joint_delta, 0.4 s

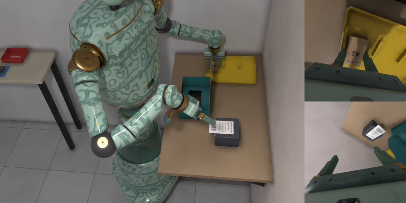R joints 55 43 -66 125 66 -82 28, 449 -89 332, 51 39 -76, -84 40 -36, 110. L joints -16 29 20 84 61 -92 -59, 230 513 20, 1 -1 -100, 91 42 1, 49. Torso joints 498. Base. Camera 827 -888 1424, -41 53 -74, 85 52 -10

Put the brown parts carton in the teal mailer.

R501500500501501500500500 L473509533584549415557496 B500500500
